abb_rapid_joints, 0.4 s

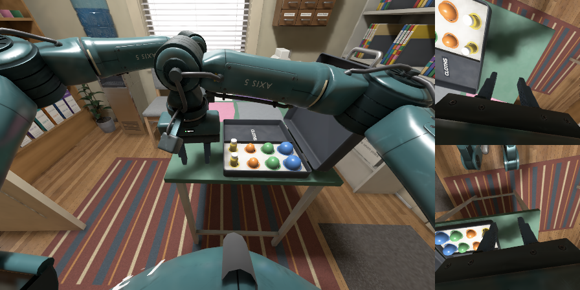R joints 101 1 -80 95 -83 99 -94, 360 85 163, 9 1 -100, -16 99 0, 44. L joints 111 24 -102 77 -76 88 -119, 547 117 162, 10 2 -99, -16 99 0, 44. Torso joints 261. Base. Head 6 40. Camera 114 8 419, 76 7 -65, 10 -100 0
T_ROB_R: MoveAbsJ [101.2,0.8,-80.0,95.2,-83.1,98.6,-93.9], vmax, fine, tool0;
T_ROB_R: g_MoveTo 43.8;
T_ROB_L: MoveAbsJ [110.7,23.8,-101.8,77.1,-76.2,88.3,-119.1], vmax, fine, tool0;
T_ROB_L: g_MoveTo 44.5;
Set_torso [261.4];
Set_base [0.0,0.0,0.0];
Set_head [5.6,40.2];

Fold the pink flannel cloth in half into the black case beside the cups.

T_ROB_R: MoveAbsJ [101.2,0.8,-80.0,95.1,-83.2,98.6,-94.0], vmax, fine, tool0;
T_ROB_L: MoveAbsJ [110.6,23.7,-101.8,76.9,-76.2,88.3,-119.2], vmax, fine, tool0;
Set_base [-3.9,66.0,-2.8];
